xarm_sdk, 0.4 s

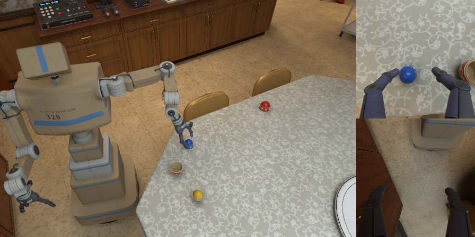R 432 -202 -4, 0 0 -100, 0 100 0, 126, tips 0 -74 146, 0 74 147. L 233 636 84, 25 37 -90, 83 -56 0, 70, tips 0 44 146, 0 -43 146. Base. Camera 1106 401 1191, -69 14 -71, 21 98 -1
right.set_servo_cartesian([431.6, -201.6, -3.6, -180.0, -0.2, 180.0])
right.set_gripper_position(850)
right.move_thumb(0.0, -74.4, 146.1)
right.move_index(0.0, 73.7, 146.7)
left.set_servo_cartesian([233.4, 635.5, 84.4, -180.0, -26.3, 56.0])
left.set_gripper_position(474)
left.move_thumb(0.0, 43.6, 146.1)
left.move_index(0.0, -43.3, 146.4)
base.move(0.0, 0.0, 0.0)

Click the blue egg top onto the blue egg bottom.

right.set_servo_cartesian([431.7, -201.4, -3.5, -180.0, -0.1, 180.0])
right.move_index(0.0, 73.6, 146.8)
left.set_servo_cartesian([204.8, 638.3, 68.5, -179.8, -25.7, 56.9])
left.set_gripper_position(476)
left.move_thumb(0.0, 43.9, 146.1)
left.move_index(0.0, -43.1, 146.3)
base.move(0.1, -0.1, 0.0)
